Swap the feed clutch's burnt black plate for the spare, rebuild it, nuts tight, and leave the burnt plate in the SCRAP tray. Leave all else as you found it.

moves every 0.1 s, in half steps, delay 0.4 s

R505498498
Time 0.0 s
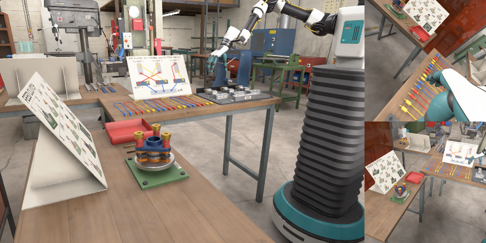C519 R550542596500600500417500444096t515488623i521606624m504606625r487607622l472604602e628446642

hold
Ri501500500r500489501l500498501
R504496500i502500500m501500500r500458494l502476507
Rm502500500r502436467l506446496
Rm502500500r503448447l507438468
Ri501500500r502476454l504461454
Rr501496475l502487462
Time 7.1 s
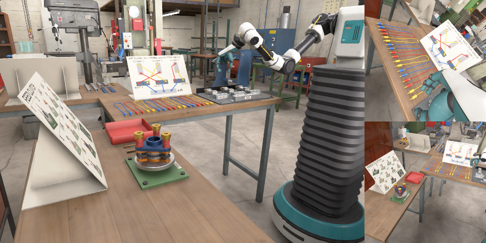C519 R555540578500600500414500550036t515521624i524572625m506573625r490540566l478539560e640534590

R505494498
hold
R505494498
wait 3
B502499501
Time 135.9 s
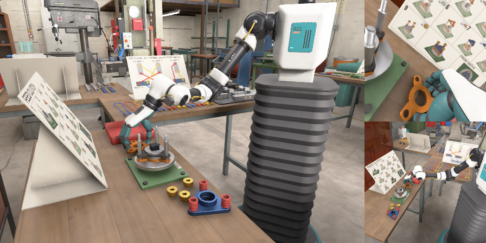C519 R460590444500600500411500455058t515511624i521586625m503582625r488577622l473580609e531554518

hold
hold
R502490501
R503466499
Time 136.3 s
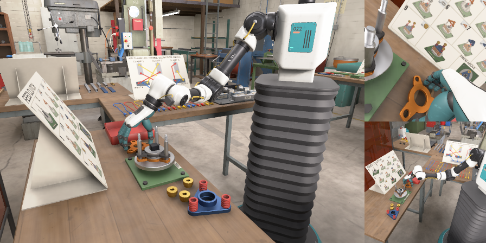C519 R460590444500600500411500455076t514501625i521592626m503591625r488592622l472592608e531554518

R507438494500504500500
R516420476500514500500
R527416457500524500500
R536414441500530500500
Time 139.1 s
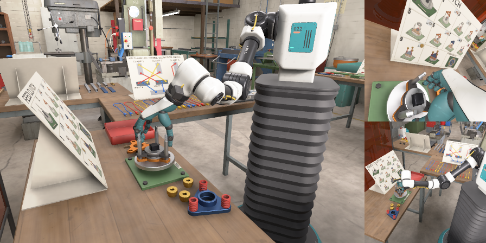C519 R479573410500600500402500518075t514502625i521592626m504591626r488592622l473590609e550542470

hold
hold
Rt501506500i500494500m500493500r500494500l499494500
Rt501511500i500489500m500488500r500489500l499489500
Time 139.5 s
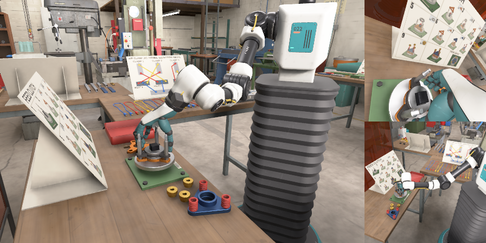C519 R479576410500600500402500518075t514502625i521592626m504591626r488592622l473590609e550542471

Rt500511500i500489500m500488500r500489500
Rt500511500i500489500m500493500r500489500l500497500
Rt500498500i500495500m500495500r500495500l500498500
Rt500503500i500498500m500499500r500495500
Rt501513499i499494499m500497499
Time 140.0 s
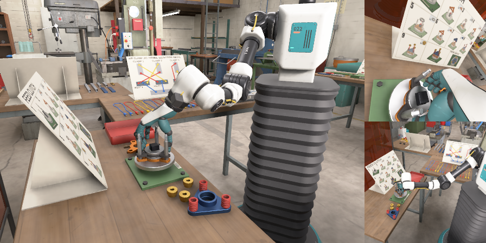C519 R479576410500600500402500518060t515509625i521584626m504583626r488585622l472581609e550542471

Rt502523496i499490498m500496498l500499500
R504496501t502523496i499489498
Rt502524496i500485498m500493499r500496500l500496500
Ri500483498m500492499
hold
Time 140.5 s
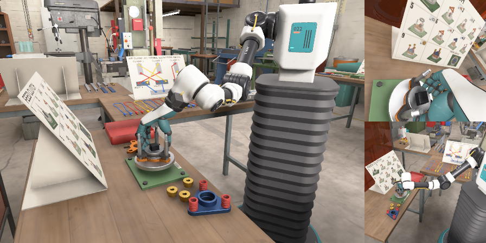C519 R479576410500600500402500518051t515512625i521580626m504577625r488576622l472578609e550542471

hold
R502482501
R502466501
R502446501
R502434501
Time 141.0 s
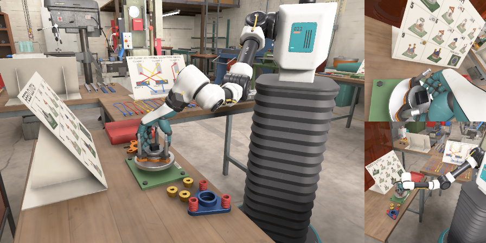C519 R479576410500600500402500518049t515514624i521580625m504575625r488572622l472574609e550542471

R502426501
R502428505500498500500
R491440522500488500500
R479456543500478500500
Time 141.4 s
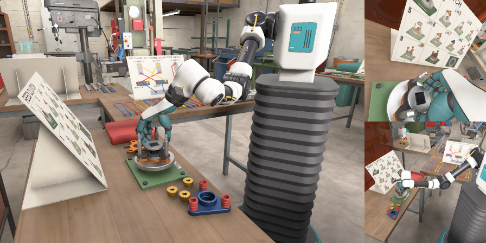C519 R479571410500600500402500518049t515514624i521580626m504575625r488572622l472574609e549541470

R468476561501468498500
R463492567500464500500
R463518567500464500500
R466540566500464500500
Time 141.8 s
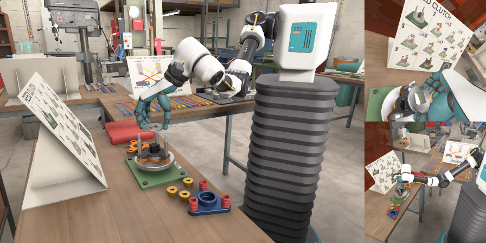C519 R478558411500600500401500515049t515514624i522580626m504575625r488572622l472574609e547539469

R467560562500466500500
R469574559500468500500
R470582557500468500500
R472580556500470500500
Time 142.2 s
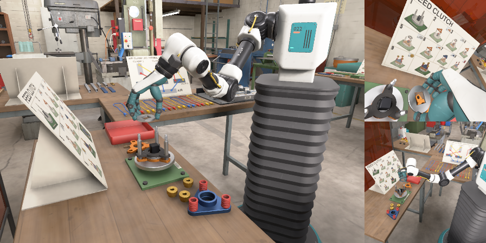C519 R471557425500600500400500491049t515514624i522580626m504575625r488572622l472574609e539546483

R478572545497476501500
R485564533497484501500
R494544517500492500500
R500526506
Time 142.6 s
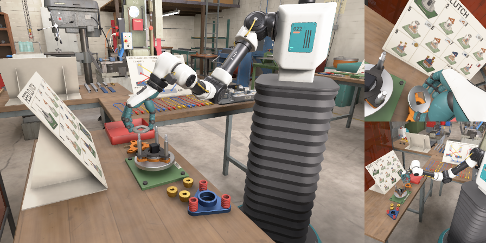C519 R464572437500600501406501467049t515514624i522580626m504575625r488572622l472574609e532552506

R503510499
hold
hold
hold
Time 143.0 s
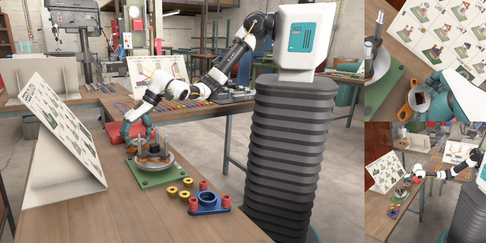C519 R460586444500600500411500455049t515514624i522580626m504575625r488572622l472574609e530553518

Rt501512498i499492499m500497499
Rt500499500i500499500m500499500
Rt500498500i500502500m500502500r500502500l500502500
Rt500496500i500504500m500504500r500505500l500505500
Rt500491500i500511500m500513500r500515500l500514500
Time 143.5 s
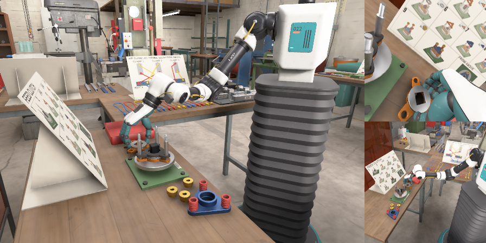C519 R460588444500600500411500455049t515514624i521580626m504575625r488572622l472574609e530553518

Rt500488500i500514500m500518500r500516500l501515499
Rt500492500i500507500m500513500r500515500l501511499
Rm500505500
Rl500502500
Rt500501500l500503499
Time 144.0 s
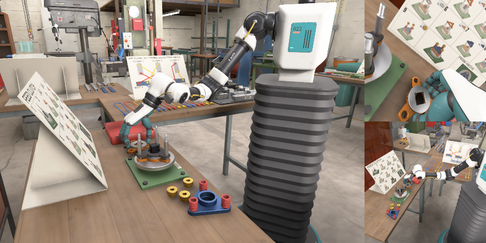C519 R460588444500600500411500455059t515509624i521585626m504580625r488577622l472580610e530553518

hold
hold
R502480501
R503454499
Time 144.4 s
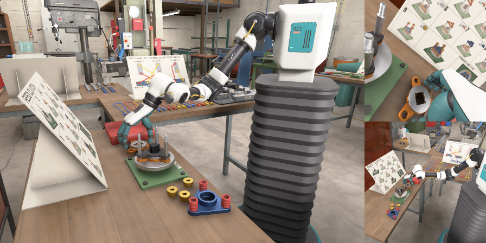C519 R460588444500600500411501455076t515501624i521592626m504592625r488592622l473592608e530553518

R509430486499508502500
R522420466499520502500
R536418445500528500500
R540418436501534498500
R540420434500536500500
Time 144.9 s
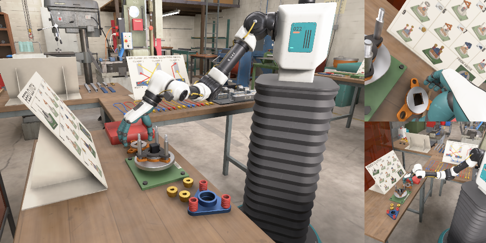C519 R460584444500600500411500455076t515502624i521592626m504592625r488592622l473593608e529553518

R541422432500536500500
R542438435502536501500
R542460435502536501500
R543488433500538500500
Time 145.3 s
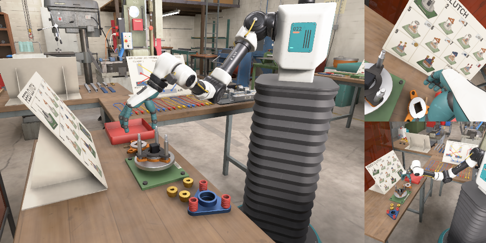C519 R465568434500600500404500472076t515502624i521592626m504592625r488592622l473593608e533551501

R543504433500538500500
R535508447500528500500
R519502473500514500500
hold
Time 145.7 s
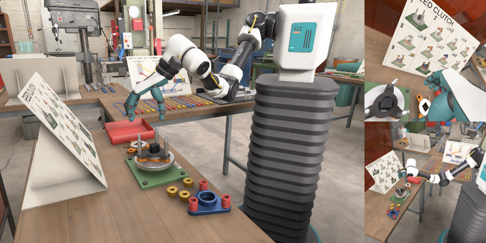C519 R473556421500600500400500498076t515502624i521592626m504592625r488592622l473593608e542544478

hold
hold
hold
R504520501
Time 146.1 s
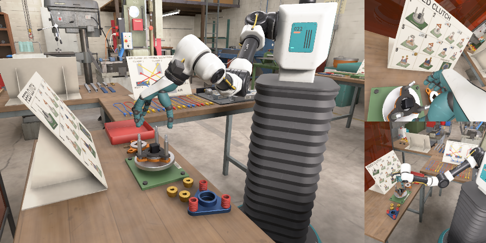C519 R479558410500600500402500518076t515502624i521592626m504592625r488592622l473593608e548537467

R504544501
R504558501
R502556501
R501556503
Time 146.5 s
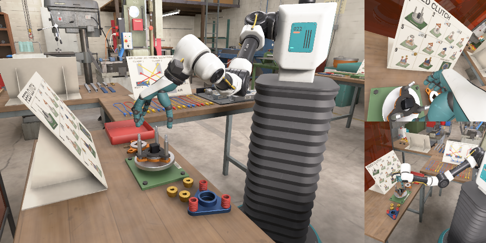C519 R479558410500600500402500518076t515502624i521592626m504592625r488592622l473593608e548537467

R503552503
R504540501
R502524501
R502510501
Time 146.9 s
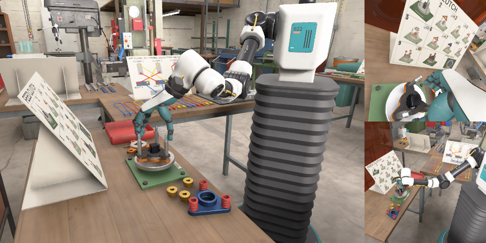C519 R479568410500600500402500518076t515502624i521592626m504592625r488592622l473593608e549540469

hold
hold
hold
Rt500511500i500489500m500488500r500490499l500488501
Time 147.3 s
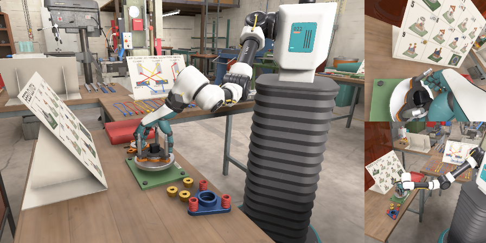C519 R479578410500600500402500518076t515502624i521592626m504592625r488592622l473593608e550542471

hold
Rt500511500i500489500m500488500r500489500l500488501
Rt500508500i500496500
Rt500501500i500499500m501500500r500494500
Rt501510499i499494499m500499499
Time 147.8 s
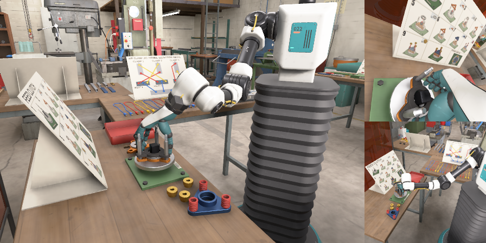C519 R479578410500600500402500518065t515507625i521587626m504586625r488587622l473586609e550543471

Rt502519497i499489499m500496499
Rt502522497i499488499m500495499
Rt502523496i500485498m500493499r500499500l500499500
Ri500484498m501493499r500496500l500496500
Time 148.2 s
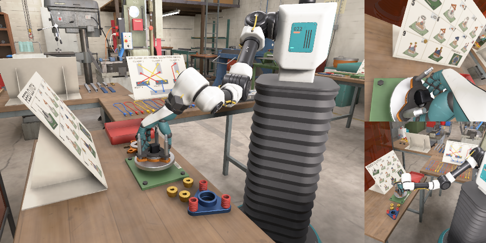C519 R479578410500600500402500518055t515512625i521583626m504579625r488578622l473579610e550543471

hold
Rt501523496
R502496501
R502488501
R502476501
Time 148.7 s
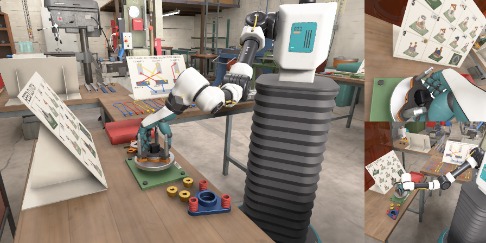C519 R479578410500600500402500518051t515514624i522582625m504577625r488575621l473576610e550543471

R502456501
R502440501
R502428501
R502424501
R498426510
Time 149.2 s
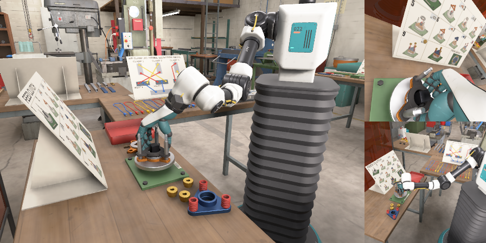C519 R479577410501600500402501518051t515514625i522582625m504577625r488573621l473575610e550542471

R491432522
R479452548
R468474573
R458494593
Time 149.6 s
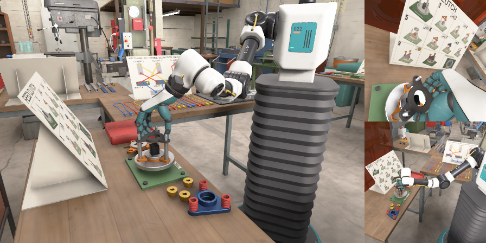C519 R479565410500600500402500518051t514514625i522582625m504577625r488573621l473575610e549540469

R456504599
R456516597
R459526591
R460534587
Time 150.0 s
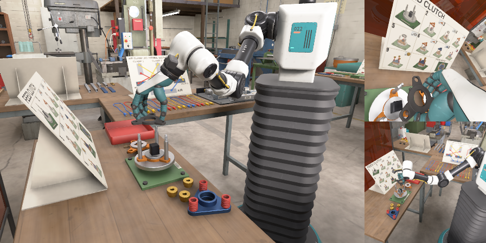C519 R475555419500600500402500518051t514514624i522582625m504577625r488573621l473575610e544541473

R460536587t503523496
R460538587
R459538589
R459538589
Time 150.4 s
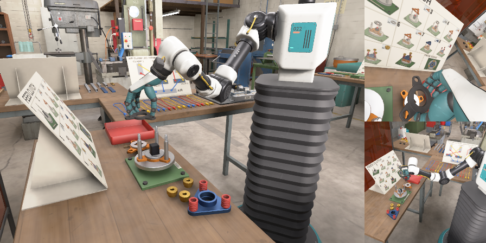C519 R465559438500600500402500518051t514514624i522582625m504577625r488573621l473575610e534547491

R459538589
R460538587
R459538589
R469526570
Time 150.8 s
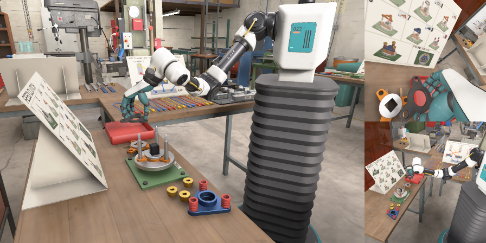C519 R456568456500600500402500518051t515514625i522582625m504577625r488573621l473575610e526549513

R486510535
hold
hold
R503496499
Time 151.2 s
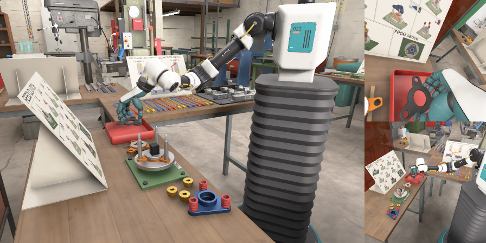C519 R447577474501600500402501518051t515514625i522582625m504577625r488573621l473575610e519543536

R500506500
R499524502
R501536503
R501538503
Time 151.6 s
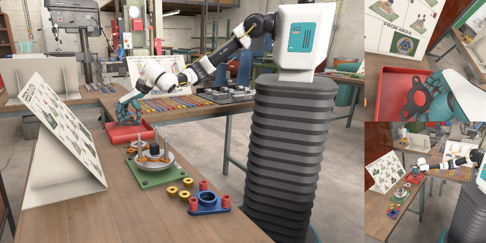C519 R446579479500600500402500518051t515514625i522582625m504577625r488573621l473575610e517539541

R502532501
R502520501
R502510501
hold
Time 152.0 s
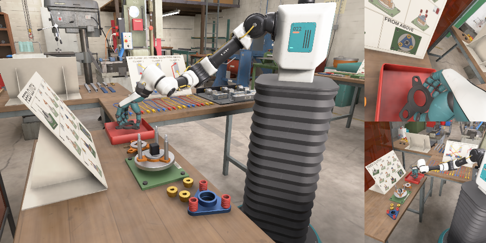C519 R445584479500600500402501518051t515514625i522582625m504577625r488573621l473575610e519542540

hold
Rt503518497i499488499m500495499
Rt501506500i499496500m500498500
Rt500499500i500501500m500501500r500501500l500501500
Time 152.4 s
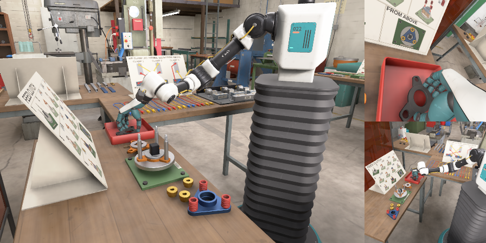C519 R445590479500600500402500518051t515514625i522582625m504577625r488573621l473575610e521545539

Rt499497500i500503500m500503500r500504500l500504500
Rt499496500i500505500m500506500r500506500l500506500
Rt500493500i500509500m500511500r500514500l500513500
Ri499509500m500511500
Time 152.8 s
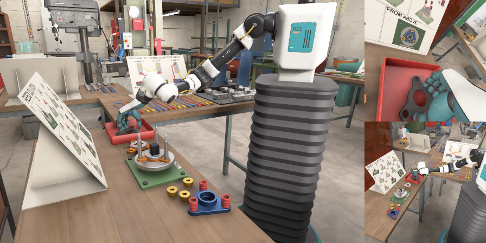C519 R445590479500600500402500518051t516513625i522582626m504577625r488573621l473575610e521545538

Rt500497500m500509500l500507499
Ri499498500m500506500
Rt500501500i500495500
Rm500501501
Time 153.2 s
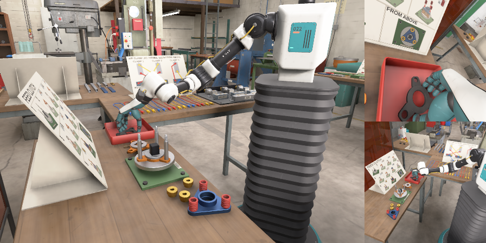C519 R445590479500600500402500518061t515509625i522587626m504583625r488580621l473582610e521545538

hold
R503494499i500498500m500499501
R503478499i500499500m500498500
R502460501m500497500
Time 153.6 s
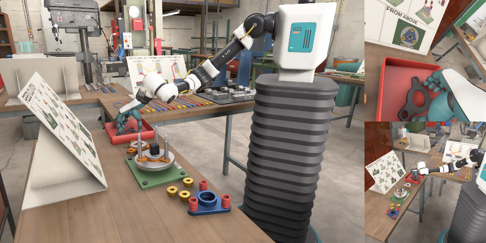C519 R445590479500600500402500518070t515506625i521590626m504591625r488588621l473587610e521545538

R502448501m500497500
R502452501
R503468499
hold
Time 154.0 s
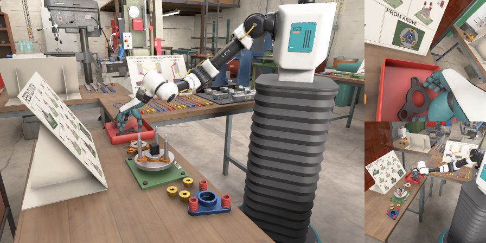C519 R445587479500600500402500518068t515506625i521587626m504590626r488588621l473587610e521544539

R503496499
hold
hold
hold
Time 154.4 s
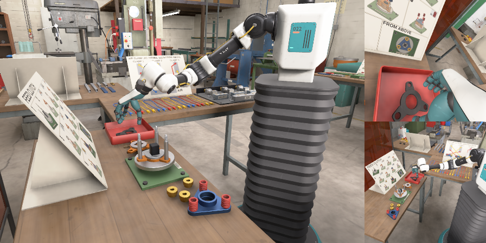C519 R445580479500600500402500518066t515506625i521587626m504588626r488588621l473587610e517539541

Ri500501500m500499499
Rt500496500i498506500m500488496r500493499l500501500
Rt500489500i496512500m501466479r500476491l502484501
Rt500484499i495516499m502460462r501457469l506458487
Rt500486498i496512498m502470459r502460455l506452463
Rr501478457l503471451
Rr501494474l500492465
Rm500499494l499503485
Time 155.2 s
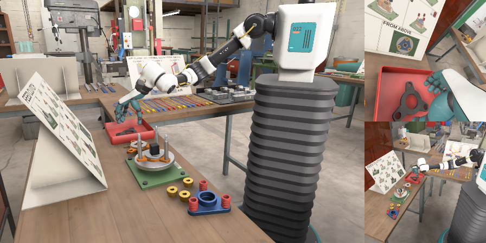C519 R445580479500600500402500518066t515502625i519593626m504573620r488579619l474584611e517539541

Rm500500495r501501497l500501496
Rr500500498l500501497
R505492491502496501500t501512502i500488502l501500498
R521480463502484501500t501516500i500483499
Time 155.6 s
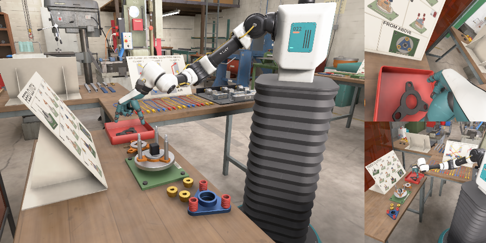C519 R445580479500600500402500518071t515489623i515605624m506543580r489540570l479538565e517539541

R535468430499470502500t500516497i500485497
R544462414499462502500t500511492i500488488
R547462411500460500500t500512484i500489484
R547462411500460500500t501510486i501493488
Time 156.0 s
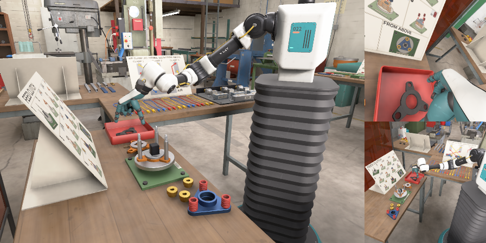C519 R445580479500600500401500517068t515490623i515603625m506543575r490540566l478539560e517540541

R544462412500460500500t500505491i501497493
R544462414500460500500t499501499i500500501
R544462414500460500500t500505499i501494498m500500498r500501498l500500498
R546462413498460499500t500503499i500497499m500500499r500501500l500500499
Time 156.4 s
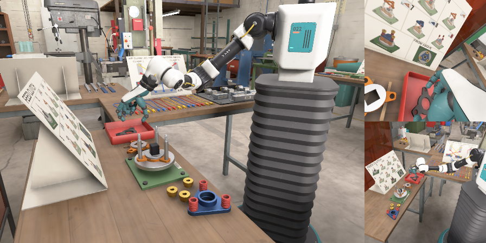C519 R453573463500600500400500493037t516510617i515581614m506543575r490540566l479539560e521545531

R546462413498460499500t501507498i501494497m500500497r500501498l500500498
R546462413500462500500t500498499i499503500m500500501r500500501l501500501
R546462413500462500500
R546466413500460500500
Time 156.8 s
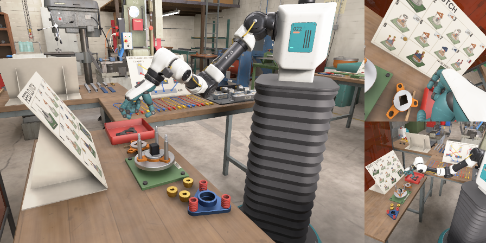C519 R462566445500600501406500465030t515516608i516577609m506544574r490540565l479539560e526549516

R546472415498460499500r500500501
R546482415498460499500
R546488413499460502500
R546492415499462502500
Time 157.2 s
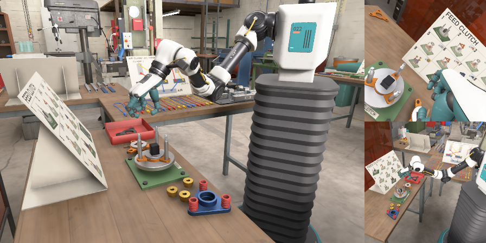C519 R471559427500600500420500440026t516518607i516576607m506543574r490540565l479539559e531549499

R548496414498460499500
R547502415498460499500
R544514418498462499500
R538544429499468502500
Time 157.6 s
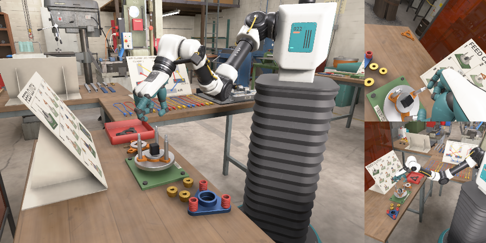C519 R480556409500600501440500420029t516517607i516577608m506544574r490540566l479539560e536545484

R532566446499476502500
R520550471498486499500
R507516492
hold
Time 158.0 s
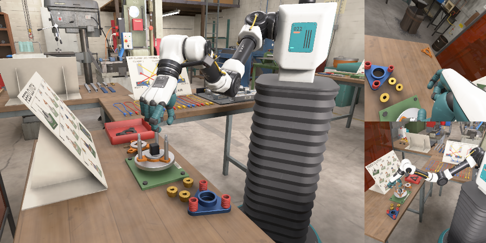C519 R489557391500600500465500406029t516517607i516577608m506544574r490540566l479539560e541538472

hold
hold
hold
B501500500
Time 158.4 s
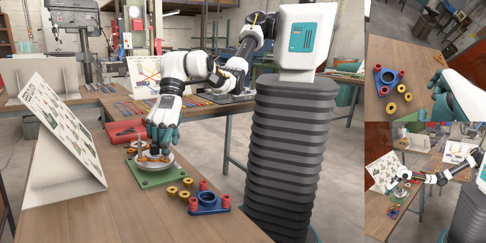C519 R493566383501600500476500403029t516517607i516577608m506544574r490540566l479539560e543536468

B505500500
B510500500
R501498498 B516500500
B521499500
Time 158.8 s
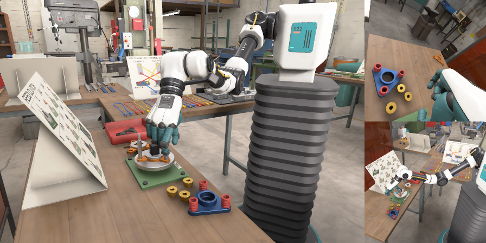C519 R492566383500600500476500403029t516517607i516577608m506544574r490540566l479539560e543536469

B526499500
B530499501
B534500501
B538499501
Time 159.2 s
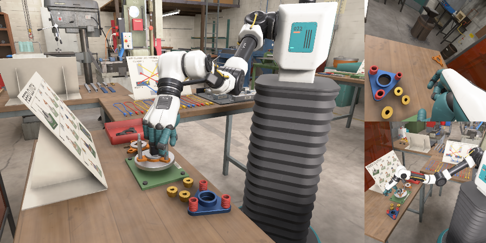C519 R491566379500600499476499403029t516517607i516577608m506544574r490540566l479539560e542536465

B542499500
B544499500
B546499500
B548499501
